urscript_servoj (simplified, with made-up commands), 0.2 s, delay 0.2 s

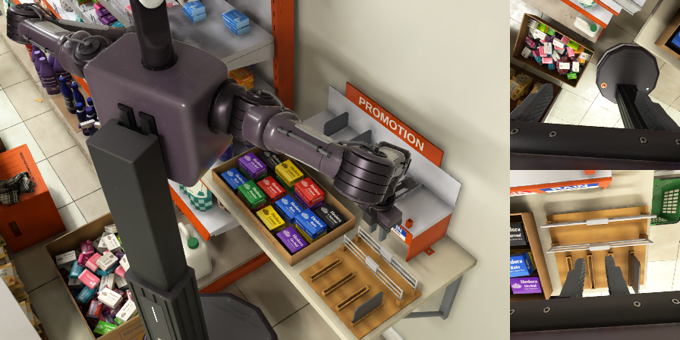R joints 61 112 -99 120 -50 -9 118, 228 -486 1013, 5 -2 -100, -41 -91 0, 26. L joints 104 85 -127 140 -73 -17 142, 260 290 1058, 0 0 -100, 0 -100 0, 110. Torso joints 924. Base. Camera -718 -750 2240, 58 39 -72, 52 -86 -5
right: servoj([1.0660, 1.9577, -1.7286, 2.0927, -0.8803, -0.1574, 2.0658])
right: rq_move(194)
left: servoj([1.8064, 1.4900, -2.2210, 2.4485, -1.2819, -0.3025, 2.4786])
left: rq_move(0)
set_torso([0.924])
set_base([0.000, 0.000, 0.0000])

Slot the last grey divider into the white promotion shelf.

right: servoj([1.0112, 2.0370, -1.9607, 2.0153, -0.6346, -0.1232, 1.8637])
left: servoj([1.8051, 1.4878, -2.2220, 2.4463, -1.2795, -0.3033, 2.4780])
